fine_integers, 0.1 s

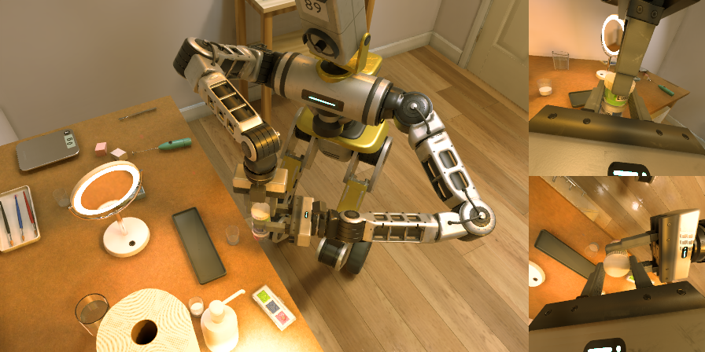R 451 2 900, 0 0 -100, -33 94 0, 44. L 452 1 873, 34 -94 0, -94 -34 0, 40. Base. Camera 992 304 1706, -59 -32 -75, -48 88 0
45149,227,89977,-5273,30926,17,4364,45209,59,87316,14612,-10196,14586,3955,0,0,0

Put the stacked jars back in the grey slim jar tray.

45137,190,90007,2094,31353,-11,3372,45187,85,87362,14584,-10220,14652,2979,-1,-4,0
